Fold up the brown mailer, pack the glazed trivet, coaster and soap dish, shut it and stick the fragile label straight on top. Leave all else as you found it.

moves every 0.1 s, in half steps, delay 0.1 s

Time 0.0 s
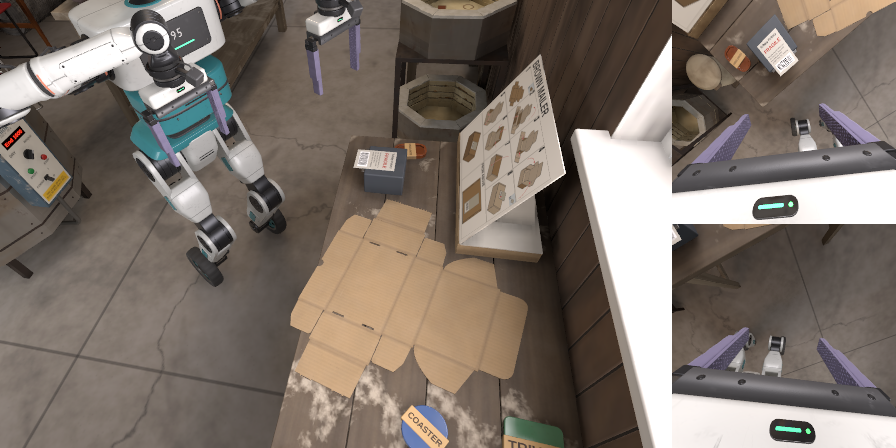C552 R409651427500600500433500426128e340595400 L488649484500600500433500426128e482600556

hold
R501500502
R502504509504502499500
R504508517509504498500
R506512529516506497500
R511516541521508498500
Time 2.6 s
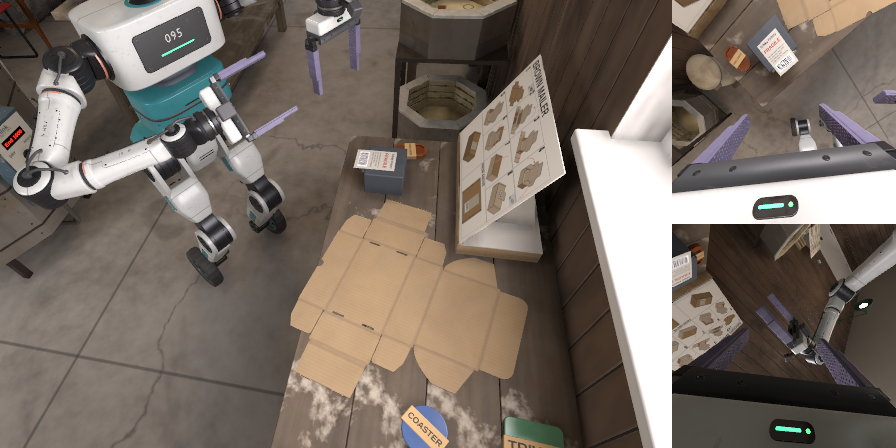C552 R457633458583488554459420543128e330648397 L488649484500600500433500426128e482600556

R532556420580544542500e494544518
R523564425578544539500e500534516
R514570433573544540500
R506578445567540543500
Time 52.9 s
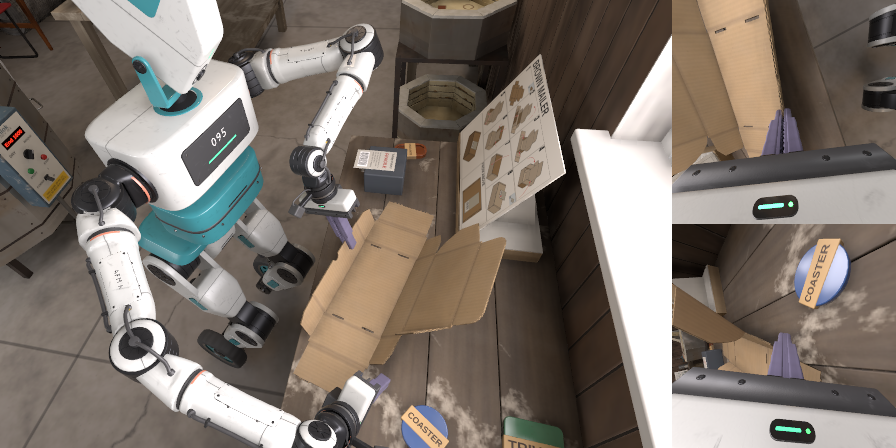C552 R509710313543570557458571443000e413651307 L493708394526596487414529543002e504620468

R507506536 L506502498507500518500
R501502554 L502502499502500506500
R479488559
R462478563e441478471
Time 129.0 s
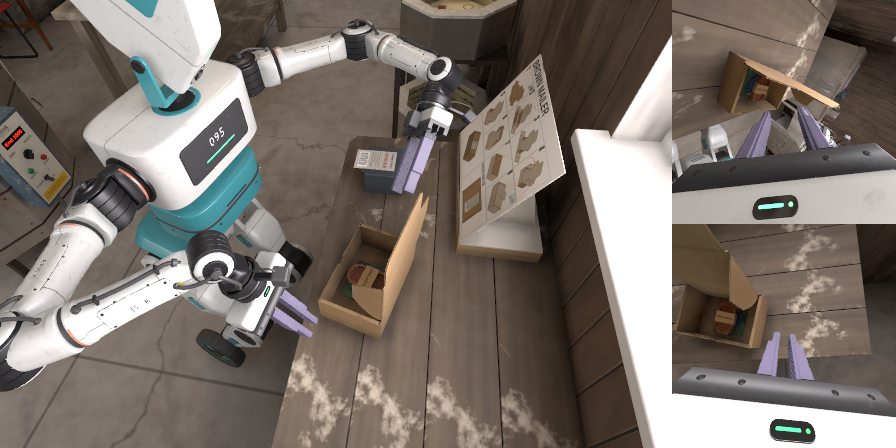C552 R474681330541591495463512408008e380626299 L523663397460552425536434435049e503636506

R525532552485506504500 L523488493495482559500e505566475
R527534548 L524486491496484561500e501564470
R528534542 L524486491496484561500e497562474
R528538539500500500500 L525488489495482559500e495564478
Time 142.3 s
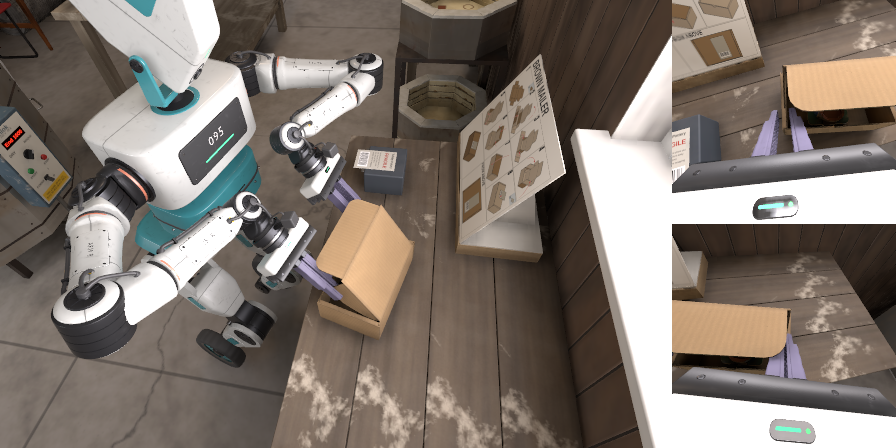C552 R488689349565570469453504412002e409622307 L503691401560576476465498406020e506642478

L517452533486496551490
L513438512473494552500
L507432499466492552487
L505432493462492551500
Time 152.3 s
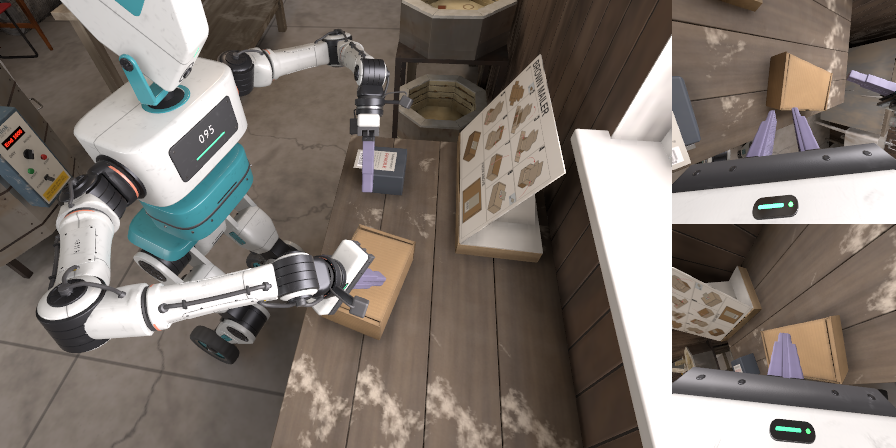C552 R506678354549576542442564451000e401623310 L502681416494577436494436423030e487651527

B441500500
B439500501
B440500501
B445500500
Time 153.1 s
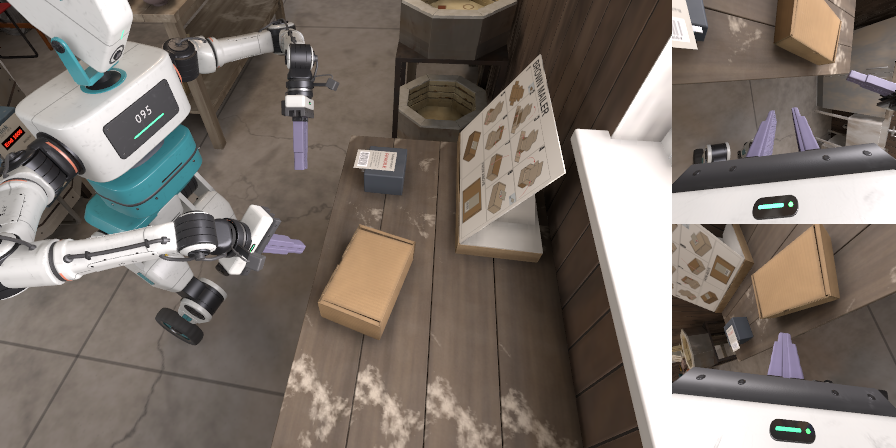C552 R465678374549576542442565451000e360623330 L461681437495577436494436424030e446651548

hold
hold
hold
hold
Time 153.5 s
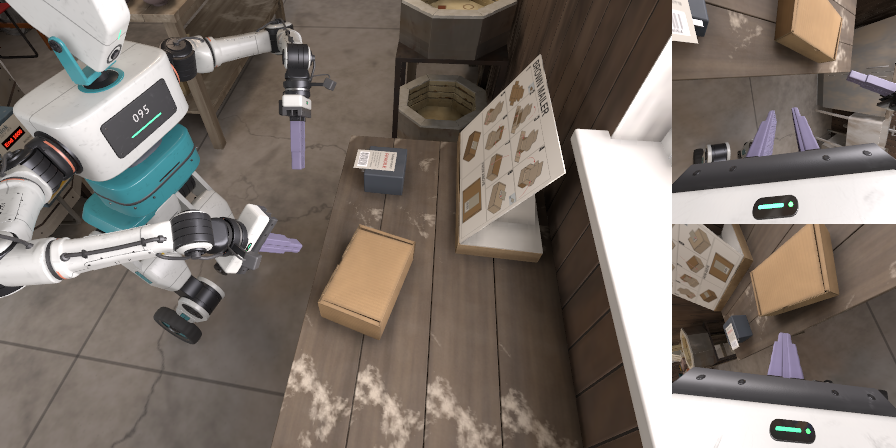C552 R465678374549576542442565451000e358623332 L461681437494577436494436423030e444651549

hold
R521502485500508497500 L525502521490474498500
R542504470503516495500 L550504541482450494500
R551504465503520495500 L559504552478440492500
R551506465503520495500 L560502549477440491500
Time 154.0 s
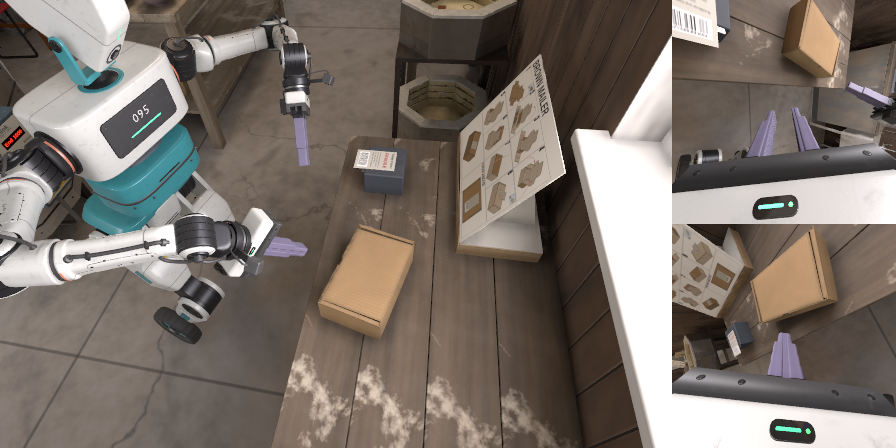C552 R469679371553575540440566455000e359624332 L466681441508572432506431428030e438650557

R550506463502520493500 L557502549475440492500
R551504465502520493500e522498513 L557504549476442494500
R551506465502520493500e526498515 L557504549478442492500
R553506463502520493500e523504515 L560504549478440492500
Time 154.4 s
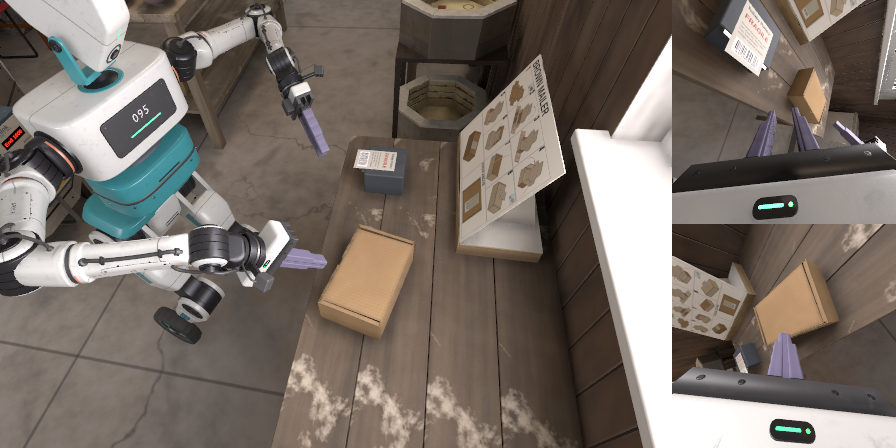C552 R480680364561572533437570465000e364626334 L478682452543559432530419450030e425647569

R550506463503520495500e526510515 L557506546476440494500
R547504466503520495500e526510515 L550506544478442492500
R535502476500514494500 L533506530482462491500
R520502486500508497500 L516506516491484492500
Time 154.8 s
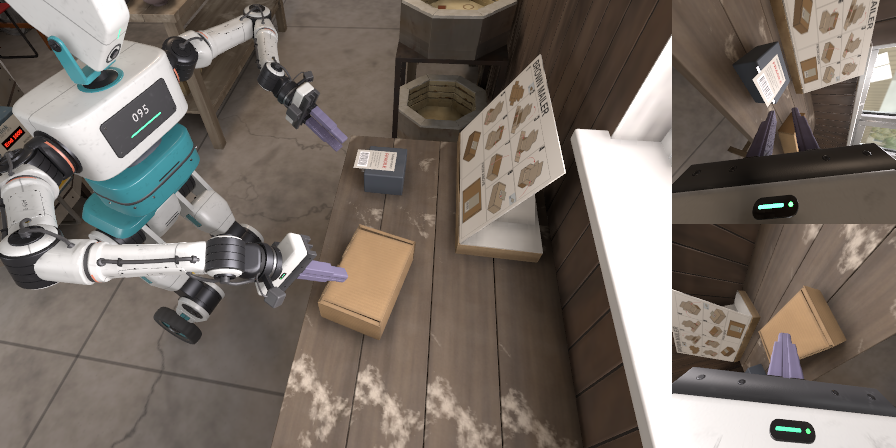C552 R491681356569568525436573477000e370627338 L490684462573546449541411480030e424649570

R514500491500506497500 L505508506496494493500e497518500
R511500491500506497500 L501510502496498493500e492532499
R511502491 L503512503495498494500e483544504
R512500493500504500500 L506510510494494492500e478548505
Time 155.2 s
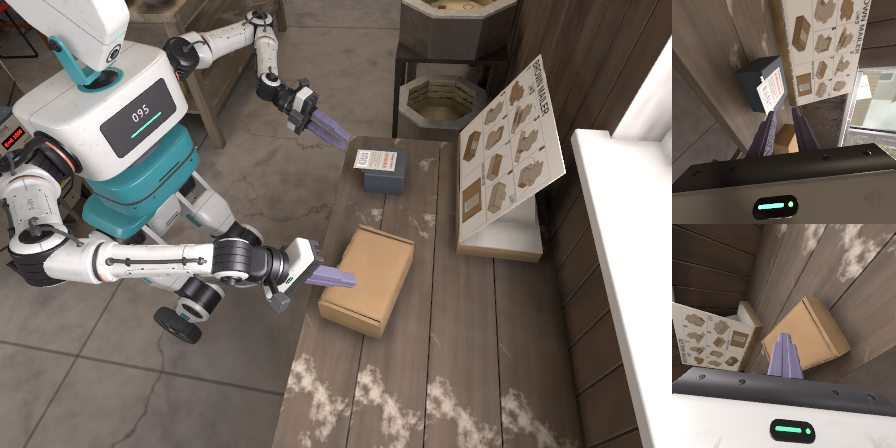C552 R495681353571567521436574480000e372628339 L492686464579539452537408488030e424653570

R512502493500506500500 L506512513496494493500e479544502
R512502493500506497500 L505512512496496493500e479536502
R514502488500506497500 L501518507494498490500e469546503
R520504483500508497500 L494530505493502485500e450564503
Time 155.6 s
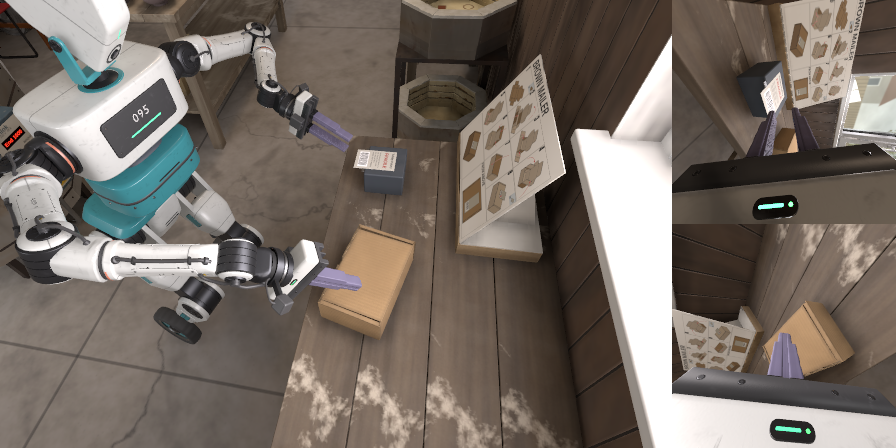C552 R497682352572566519436575483000e374629340 L493688466582533453533406492030e419662571

R526502484500510497500 L490538506495506481500e429578502
R527502482503510497500 L486540509495506478500e417582497
R520500486502508499500 L489530509496504485500e435558494
R508502494 L495514504
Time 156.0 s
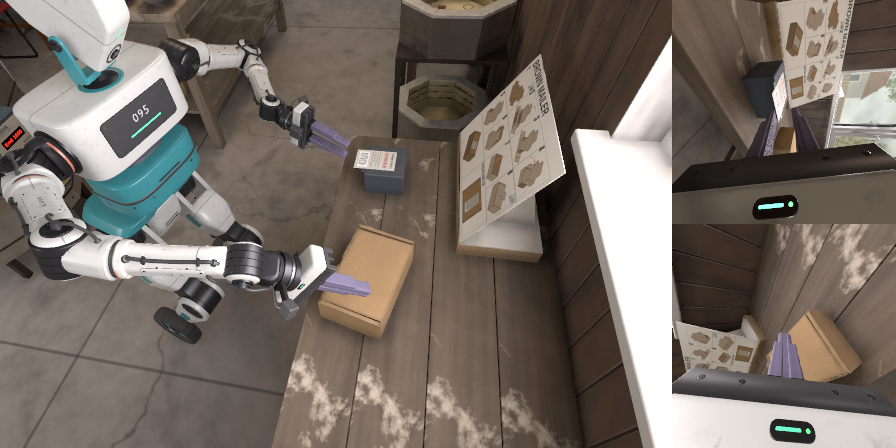C552 R502682348575565515437576488000e377631343 L491695468584519450520402496030e405678571

R502500499499500498500
hold
hold
hold
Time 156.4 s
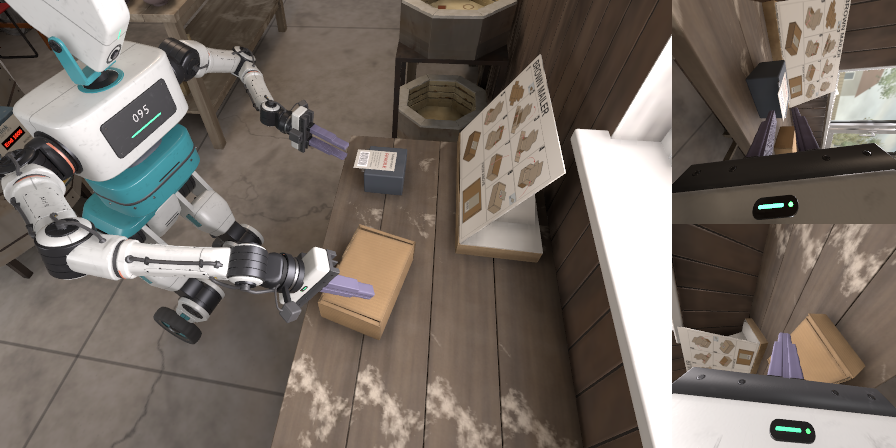C552 R503682347575564514437577488000e378631344 L491697468584517449517402497030e401681570

L513502494e502516487
L528504490e505530478
L534506487502500499500e507534471
L532506486e508530472
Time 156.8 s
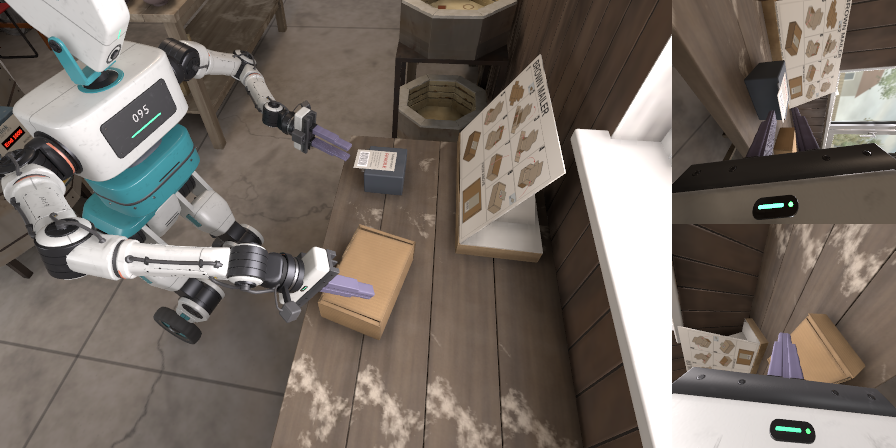C552 R503682347575564514437577488000e378631344 L494697467584517449517402497030e402684568

L532506486500500500500e510528471
L529506488e509526474
R500500500 L518504493
L506500498
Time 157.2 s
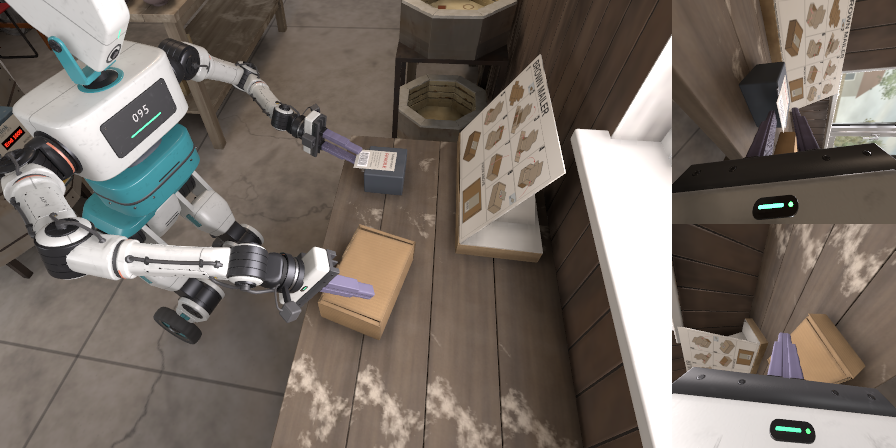C552 R503682347575564514437577488000e378631344 L500698465584516449517402496030e404690562

hold
L500500500500500500470
hold
hold
hold
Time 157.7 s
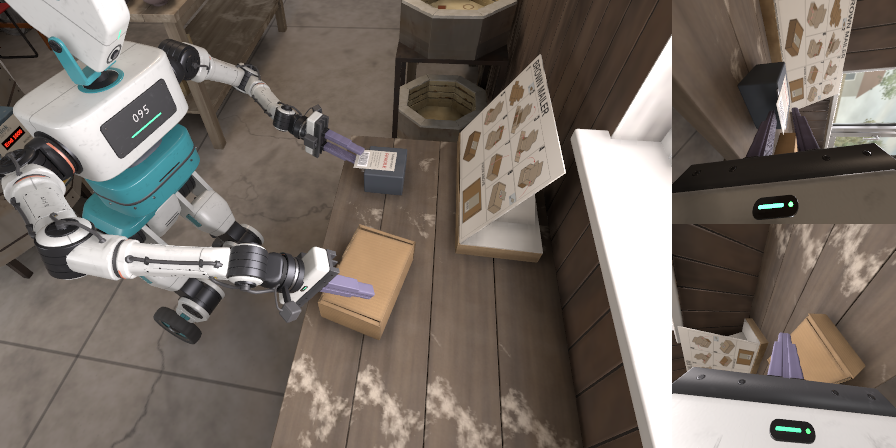C552 R503682347575564514437577488000e378631344 L502699464584517449517402496030e404691562

hold
hold
hold
hold
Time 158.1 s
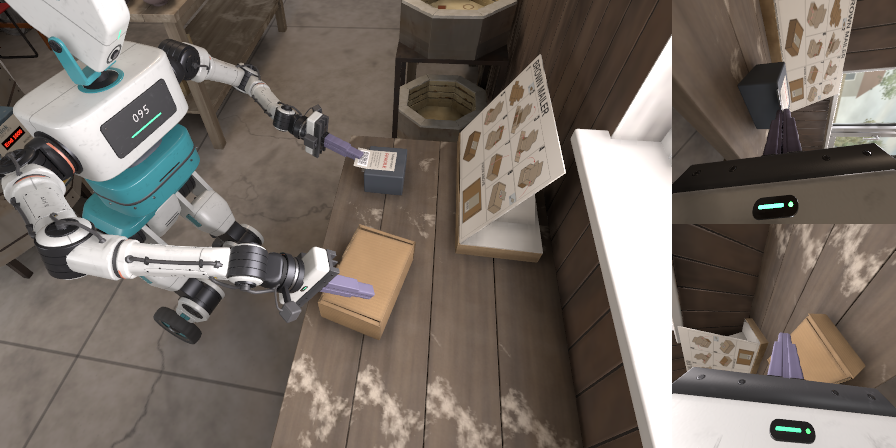C552 R503682347575564514437577488000e378631344 L502698464584517449517402496000e404691562

L500478500e503498500
L500456500e507494502
L499448498e511492501
L498450491e515498493
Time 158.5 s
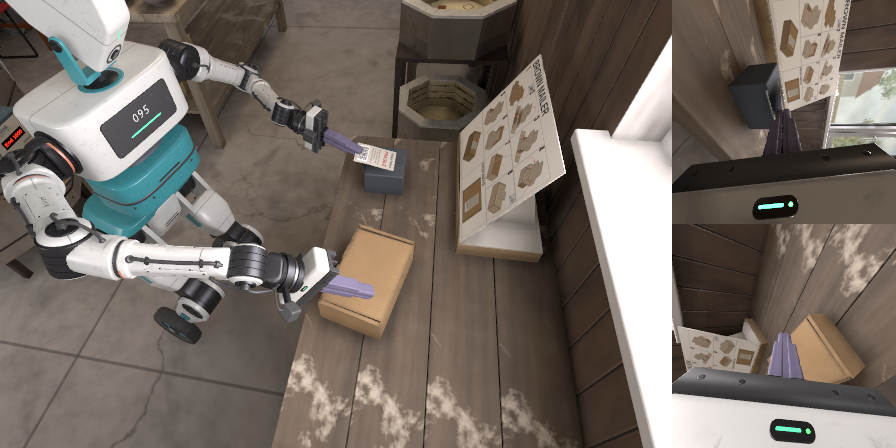C552 R503682347575564514437577488000e378631344 L502692464584516449517402497000e405690562

L500456463500502497500e526514472
L499466430498504494500e537530448
L497480403496508493500
L496492386498510491500
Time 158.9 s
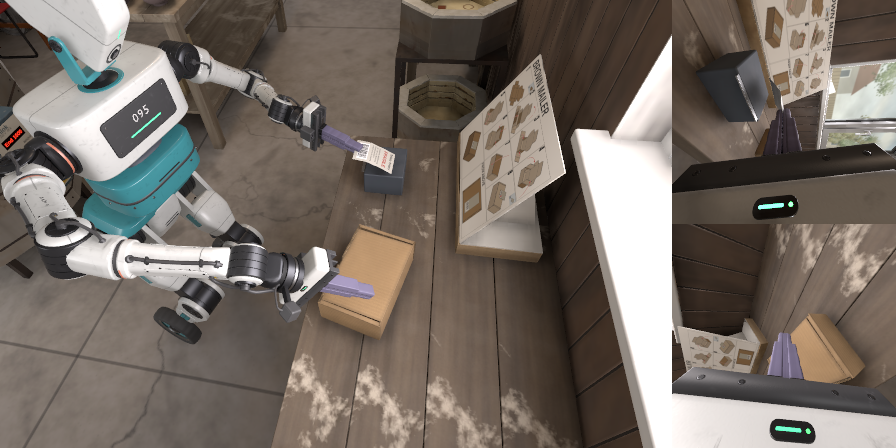C552 R503682347575564514437577488000e378631344 L501684453584514447514401497000e411693556

L493496377498510491500e527548396
L493498377498510491500e523538397
L492500381498510491500e518528401
L490502386498510494500e515520406
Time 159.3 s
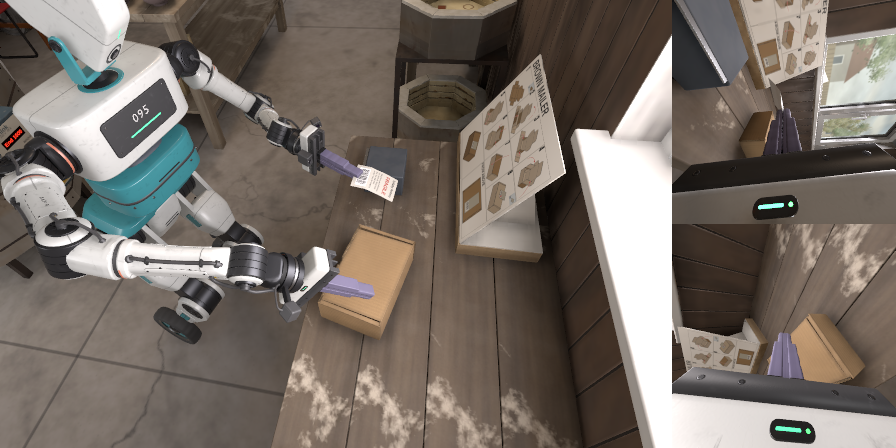C552 R503682347575564514437577488000e378631344 L500683427580508441508400498000e417703534

L491502393500508497500e516510413
L490504401501508502500e517502421
L490508404501508504500e515498427
L489508407501508504500e512494427
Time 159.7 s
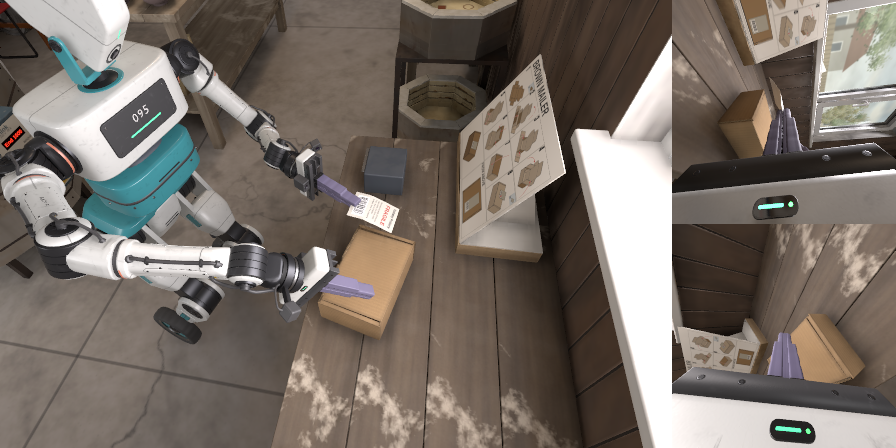C552 R503682347575564514437577488000e378631344 L498683404577507436506400497000e420706514

L489506407500508503500e509490427
L487506407500508503500
L487508407503508503500
L489508412503508503500
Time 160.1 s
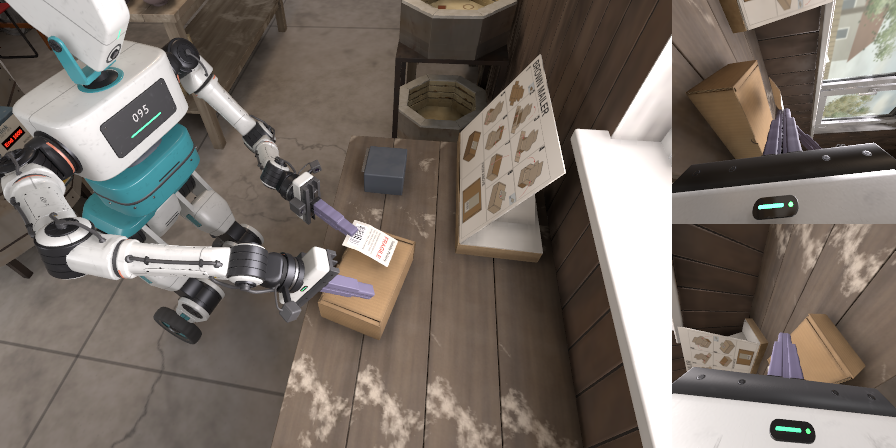C552 R503682347575564514437577488000e378631344 L496685383573508432508400497000e422704497

L493504445
L496502483
Le508496506
hold
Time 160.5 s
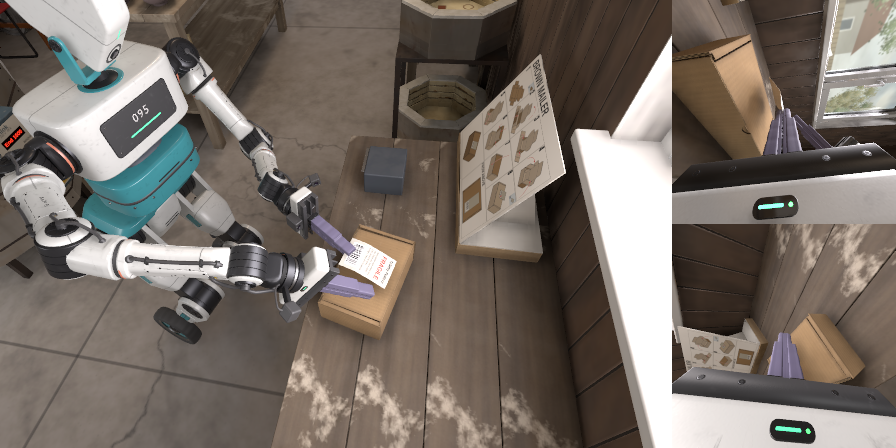C552 R503682347575564514437577488000e378631344 L494686373571510430509401496000e421702487

hold
hold
hold
L503500500
hold
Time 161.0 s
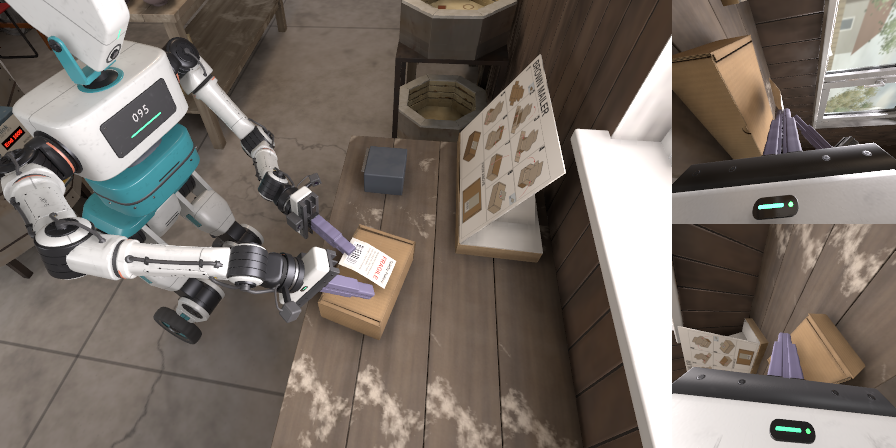C552 R503682347575564514437577488000e378631344 L494686373571510430509401496000e423701488

hold
hold
R512510521 L500510500
R523520543 L500522500
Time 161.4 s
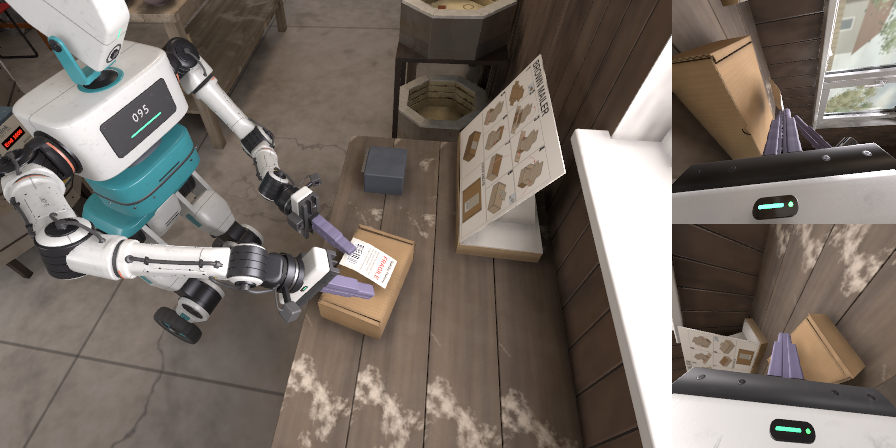C552 R503682347575564514437577488000e378631344 L495686373571510430509401496000e423701488

R528526555 L500528503
R528522552 L500526503
R530522551 L501526502
R527524548 L501524502
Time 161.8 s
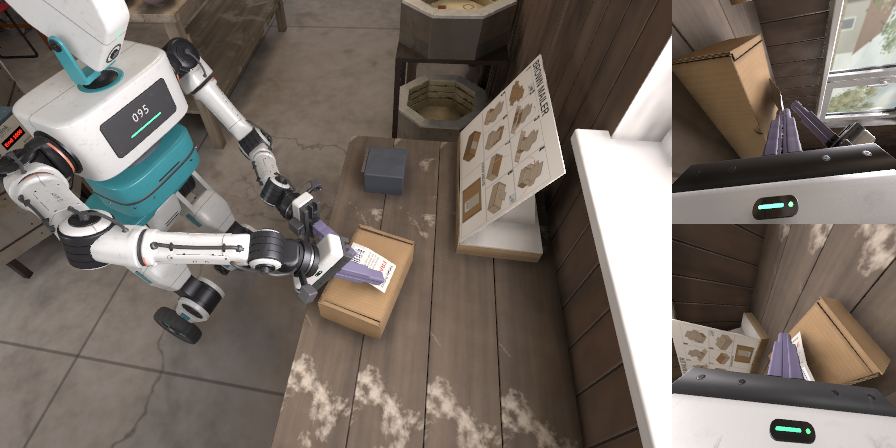C552 R510688359575564514437577488000e384633350 L495691374571510430509401496000e420703489

R517526533 L500516500
R509526516
R502526506 L500500500
R504526507
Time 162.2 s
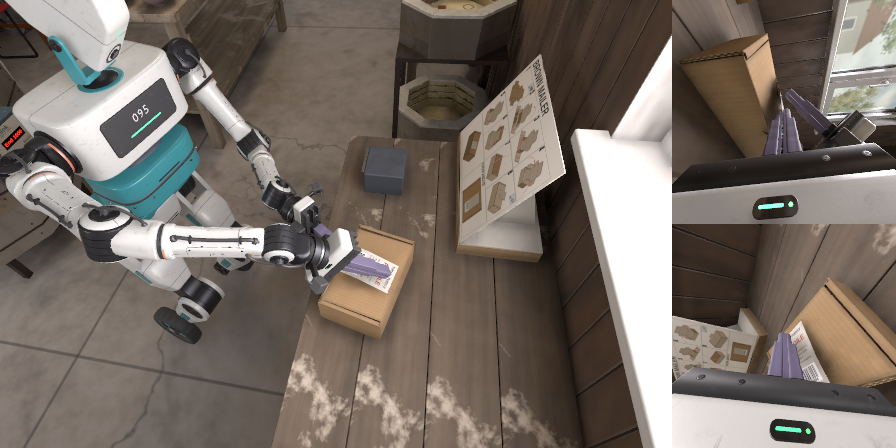C552 R513693365575564514437576488000e388636355 L495694374571510430509401496000e418704488

R504526507
R504524507e508510509 L500500500500500500512
R501514502e504504505
Re503502503
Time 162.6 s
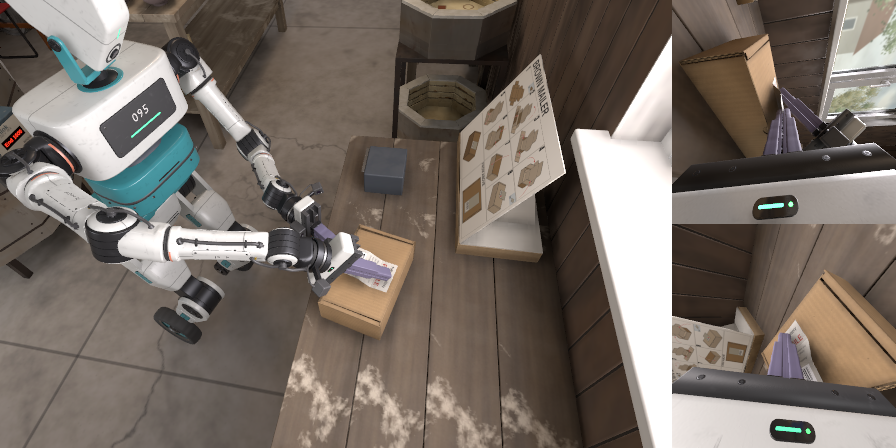C552 R514698366576564514437577488000e389639356 L495694374571510430509401495001e418704489

R498510501
L498500501
L479498510
L459496519
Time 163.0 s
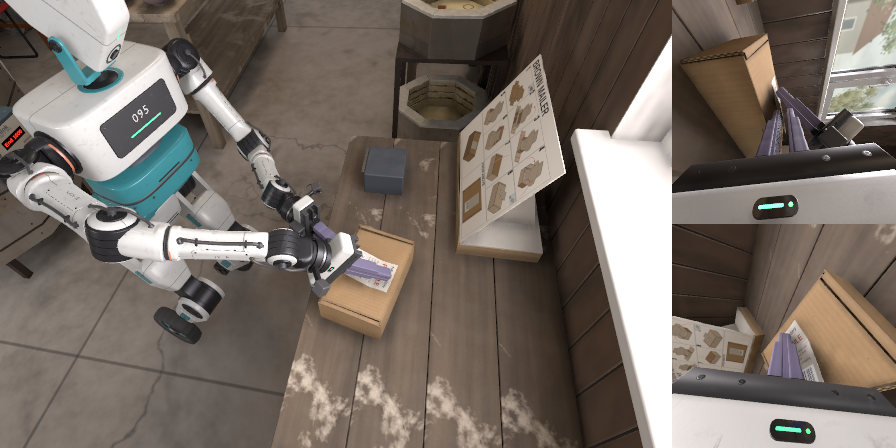C552 R514698366576564514438577488000e389639356 L494694374571510430509401496012e418704489

L450496524e479518528
R497506503 L455494527500500500507
R484490509 L485490544498504501500
R469476516 L516484562498508501515
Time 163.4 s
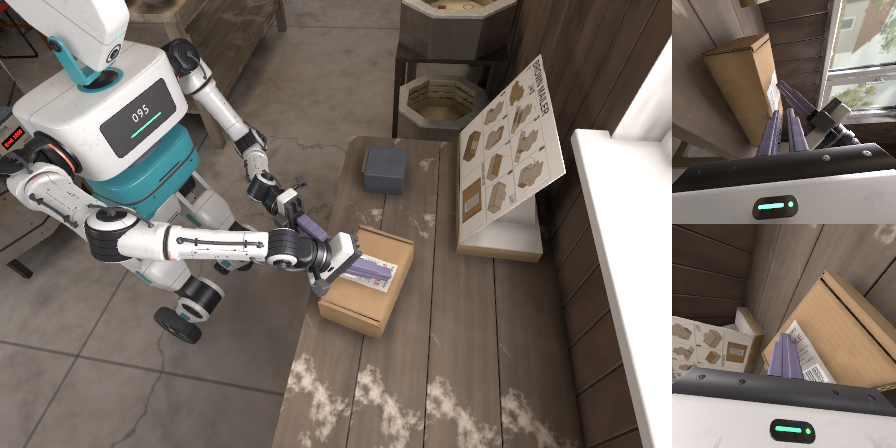C552 R514697366576564514437577488000e389638356 L484693380571510430509401496012e414708494

R460480518 L532478572500510500500e547478586
R459502516 L533476574500510500508e548470591
R471524512 L532480572500508500500e542464590
R487530506 L532482572498508501507e536460590
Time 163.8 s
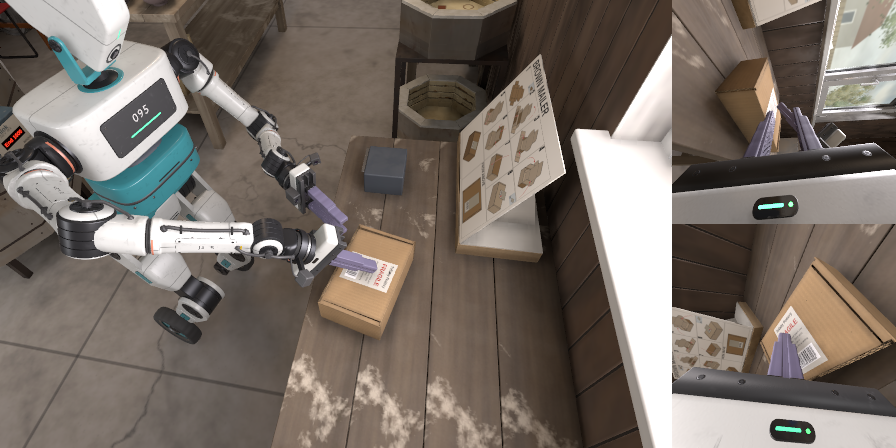C552 R505696370576564514437577488000e384628351 L491688396566510425510401495035e422705512

R497520503 L532480572497510500500e531454589
R497508503 L532478572497510500508
R485490507 L533480574500508500500
R472474513e484464490 L531482568500508500500
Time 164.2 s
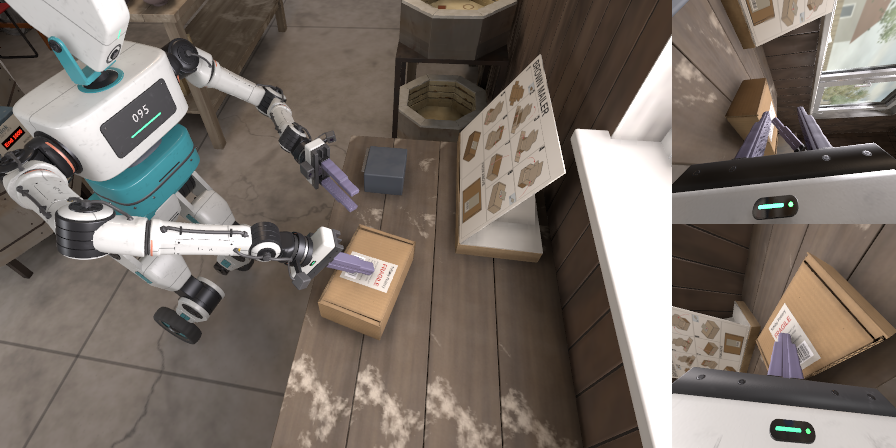C552 R504698370576564514437577488000e384628351 L497684412560509421510401496050e429695531

R465478517e478464487 L518488543
R460502518e481470490 L507496515
R470524515e491492492
R487530506e496512493 L500502500500500500500
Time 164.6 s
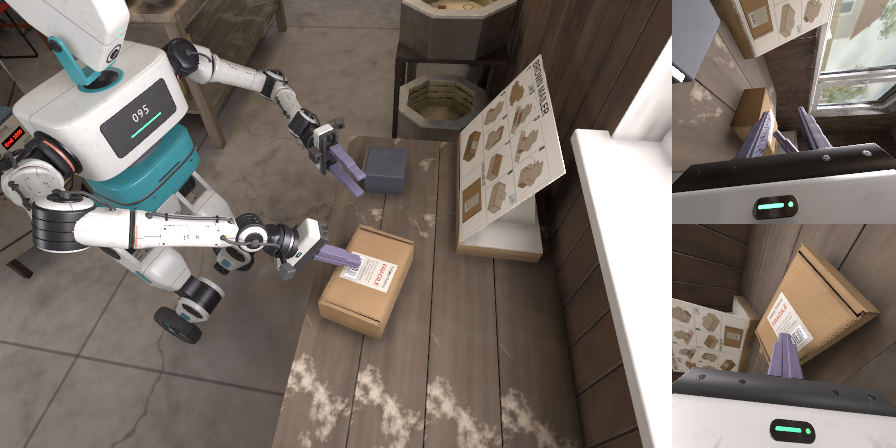C552 R496696374575564514437577488000e380620349 L501682420558509419509401496050e431686542

R496522501 L499502498
R498510501
hold
hold
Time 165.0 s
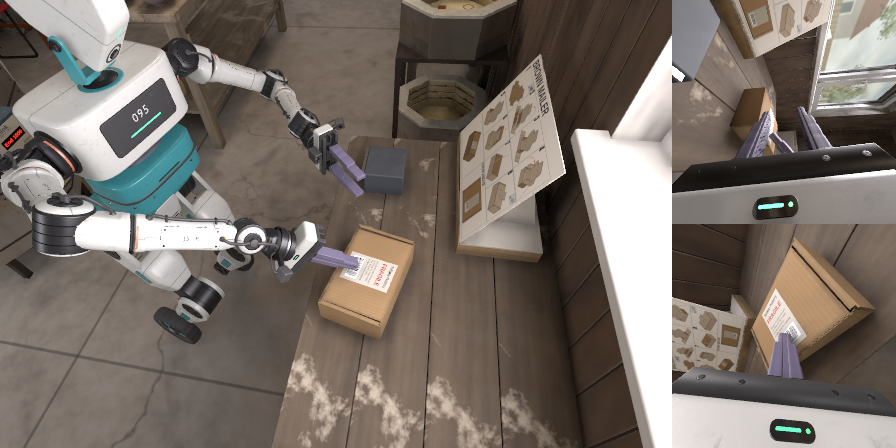C552 R496698375576564514438577488000e380622348 L500682420558509419509401496050e431686542

hold
hold
L502502499
L502504499
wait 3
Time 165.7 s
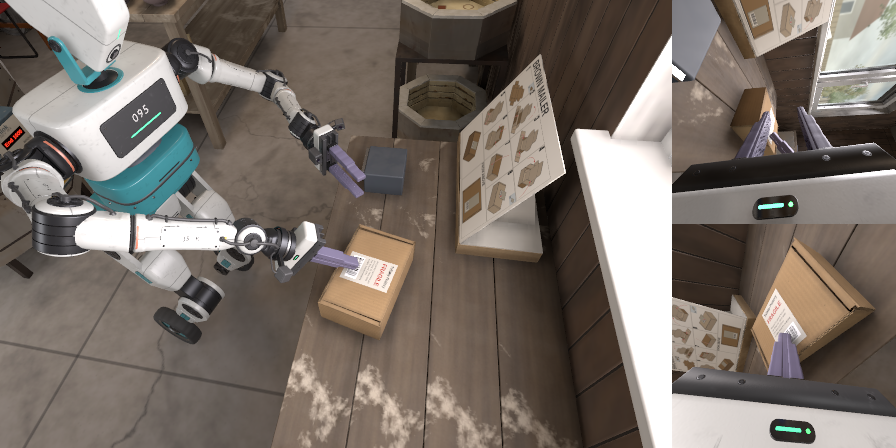C552 R496698375576563514438577488000e380622348 L501682419558509419509401496050e431687542

R498480501e490506488
R496450498500500503540
R494428484500500500540
R490428469500500500540
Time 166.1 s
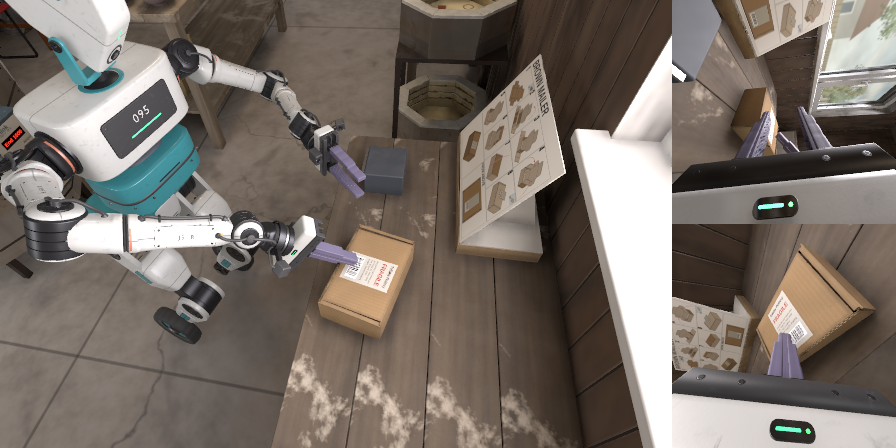C552 R495691374575564514437577488000e378622346 L501682419558509419509401496050e431687542

R487436453501500502540
R485438445500498500525
R482438442
R485444448
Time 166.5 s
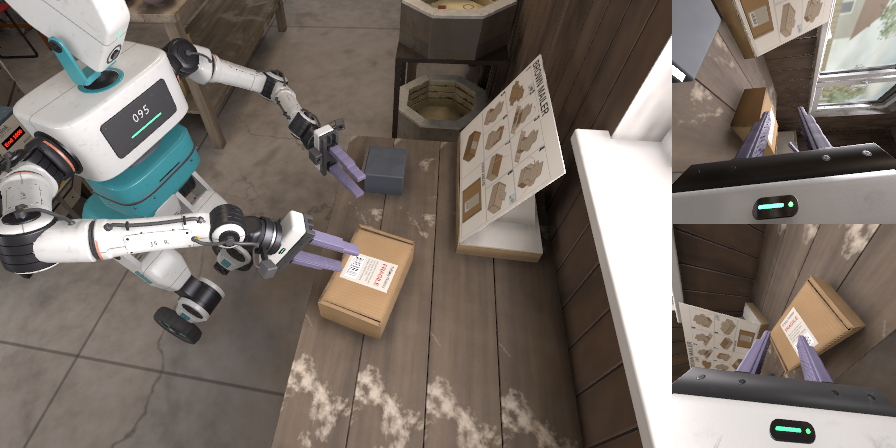C552 R493679365575564514437576488050e370620340 L501682419558509419509401496050e431687542

R491466468
R498490488
hold
hold
hold
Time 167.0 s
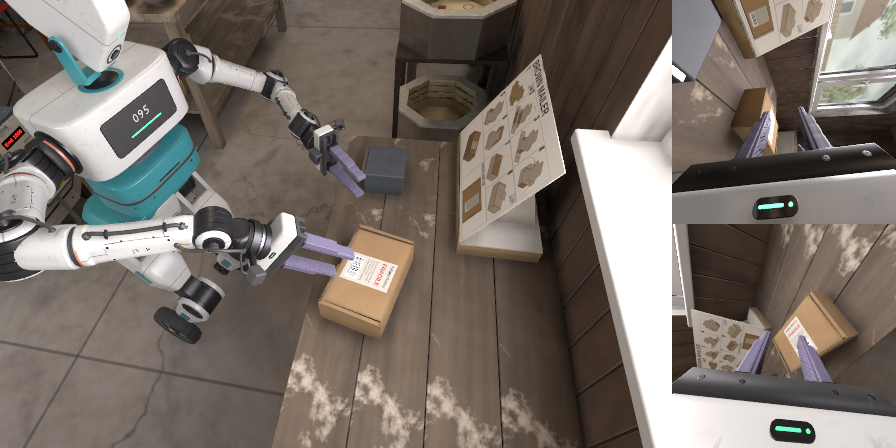C552 R490671358575564514437577488050e366620337 L501682419558509419509401496050e431687542

hold
hold
R503500500
hold
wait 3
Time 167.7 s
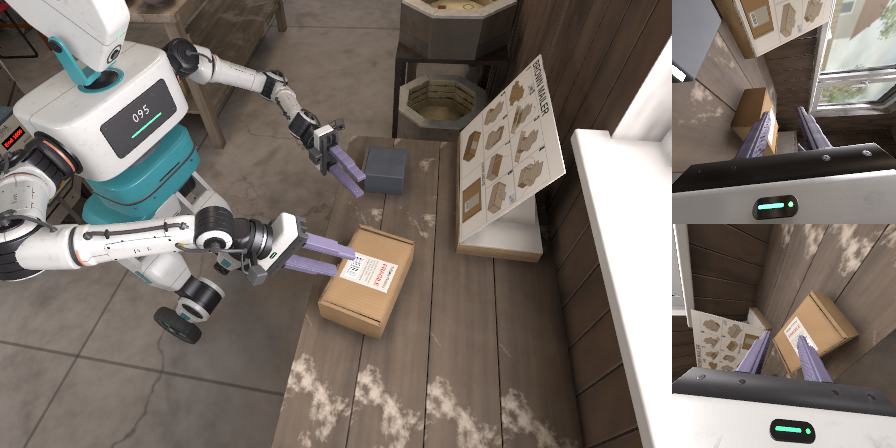C552 R491671358575564514437577488050e366620337 L501682419558509419509401496050e431687542

hold
hold
hold
hold
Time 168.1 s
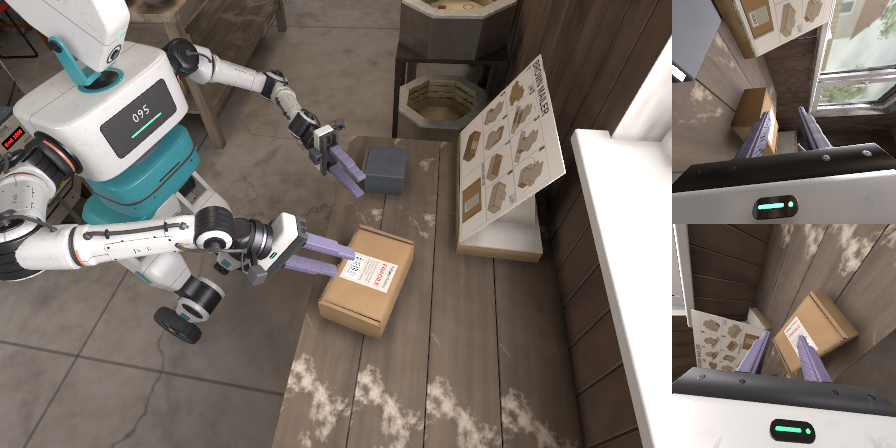C552 R491671358575564514437577488050e366620337 L501682419558509419509401496050e431687542

hold
hold
hold
hold
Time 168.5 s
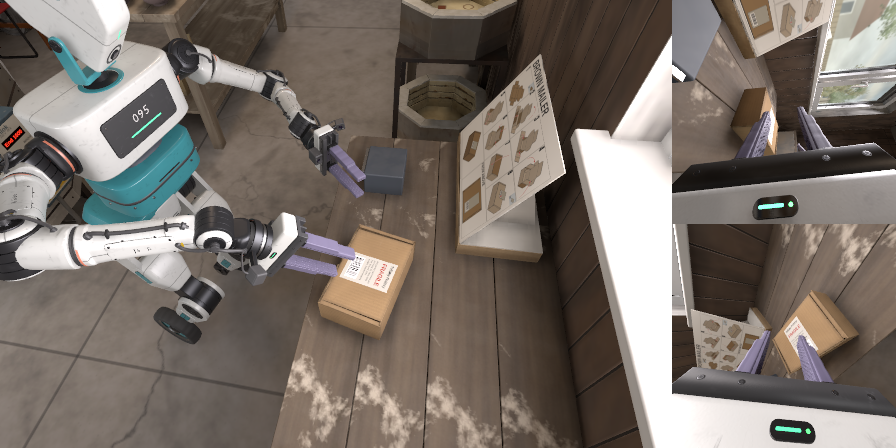C552 R491671358575564514437577488050e366620337 L501682419558509419509401496050e431687542

done
